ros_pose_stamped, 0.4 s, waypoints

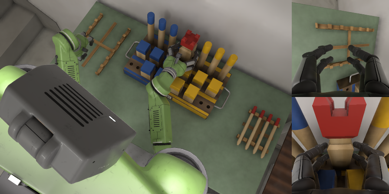R 602 -22 148, 93 -4 -36, -4 -100 1, 64, tips 18 -40 146, 18 40 146, -18 40 146, -18 -40 146. L 422 396 102, 37 17 -91, 93 -5 37, 38, tips 18 27 147, 18 -27 147, -18 -27 147, -18 27 146. Base. Camera 50 -157 1199, 26 17 -95, 50 -87 -2
right_pose: {position: {x: 0.6017, y: -0.0220, z: 0.1480}, orientation: {x: 0.823, y: -0.013, z: 0.568, w: 0.013}}
right_gripper: {position: 0.0635}
right_thumb: {thumb_x: 0.0183, thumb_y: -0.0395, thumb_z: 0.1462}
right_index: {index_x: 0.0184, index_y: 0.0400, index_z: 0.1464}
right_middle: {middle_x: -0.0184, middle_y: 0.0399, middle_z: 0.1464}
right_ring: {ring_x: -0.0184, ring_y: -0.0395, ring_z: 0.1464}
left_pose: {position: {x: 0.4217, y: 0.3962, z: 0.1020}, orientation: {x: 0.699, y: 0.684, z: 0.198, w: 0.069}}
left_gripper: {position: 0.0378}
left_thumb: {thumb_x: 0.0185, thumb_y: 0.0269, thumb_z: 0.1468}
left_index: {index_x: 0.0184, index_y: -0.0268, index_z: 0.1468}
left_middle: {middle_x: -0.0184, middle_y: -0.0273, middle_z: 0.1469}
left_ring: {ring_x: -0.0184, ring_y: 0.0265, ring_z: 0.1464}
base: {forward: 0.0000, left: 0.0000, turn_left: 0.000}

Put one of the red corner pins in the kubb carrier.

right_pose: {position: {x: 0.5572, y: -0.0235, z: 0.1835}, orientation: {x: 0.827, y: -0.014, z: 0.562, w: 0.011}}
right_gripper: {position: 0.0644}
right_thumb: {thumb_x: 0.0183, thumb_y: -0.0400, thumb_z: 0.1462}
right_index: {index_x: 0.0184, index_y: 0.0401, index_z: 0.1464}
right_middle: {middle_x: -0.0184, middle_y: 0.0404, middle_z: 0.1464}
right_ring: {ring_x: -0.0184, ring_y: -0.0403, ring_z: 0.1464}
left_pose: {position: {x: 0.4217, y: 0.3964, z: 0.1019}, orientation: {x: 0.699, y: 0.684, z: 0.198, w: 0.069}}
left_gripper: {position: 0.0377}
left_thumb: {thumb_x: 0.0185, thumb_y: 0.0267, thumb_z: 0.1469}
left_index: {index_x: 0.0184, index_y: -0.0266, index_z: 0.1469}
left_middle: {middle_x: -0.0184, middle_y: -0.0275, middle_z: 0.1469}
base: {forward: 0.0001, left: -0.0002, turn_left: 0.000}
